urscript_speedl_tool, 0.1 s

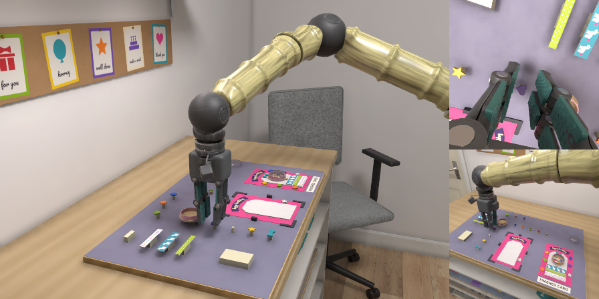R -34 432 850, 0 100 0, -93 0 36, 25. Camera 498, 0 31 95, 100 1 0

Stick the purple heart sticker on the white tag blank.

speedl(in_tool([-0.002, 0.000, 0.050, 0.02, 0.00, 0.09]), a=5)
rq_move(199)
